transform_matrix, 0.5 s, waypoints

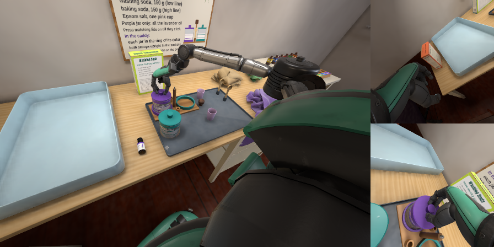R 571 -349 130, 2 2 -100, 87 50 3, 21, tips 15 28 124, 24 65 125, 4 64 125, -11 42 56, -22 42 51. L 407 386 298, -1 -1 -100, -97 26 1, 29, tips 15 -17 124, 15 -78 125, 6 -44 74, -10 -40 66, -22 -39 59. Base. Head -42 42. Camera 116 -56 494, 46 -50 -73, -66 -74 8
right matrix: -0.498 0.867 0.016 0.571 0.867 0.497 0.022 -0.349 0.011 0.025 -1.000 0.130; gripper: 0.021; thumb: 0.015 0.028 0.124; index: 0.024 0.065 0.125; middle: 0.004 0.064 0.125; ring: -0.011 0.042 0.056; little: -0.022 0.042 0.051
left matrix: -0.261 -0.965 -0.012 0.407 -0.965 0.261 -0.012 0.386 0.015 0.008 -1.000 0.298; gripper: 0.029; thumb: 0.015 -0.017 0.124; index: 0.015 -0.078 0.125; middle: 0.006 -0.044 0.074; ring: -0.010 -0.040 0.066; little: -0.022 -0.039 0.059
base: 0.000 0.000 0.000
head: -0.733 0.734

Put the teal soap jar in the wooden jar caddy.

right matrix: -0.497 0.868 0.012 0.571 0.868 0.497 0.020 -0.349 0.012 0.021 -1.000 0.130; gripper: 0.042; thumb: 0.015 0.017 0.124; index: 0.023 0.075 0.125; middle: 0.006 0.075 0.125; ring: -0.010 0.040 0.064; little: -0.021 0.040 0.055
left matrix: -0.261 -0.965 -0.006 0.407 -0.965 0.261 -0.006 0.386 0.007 0.004 -1.000 0.298
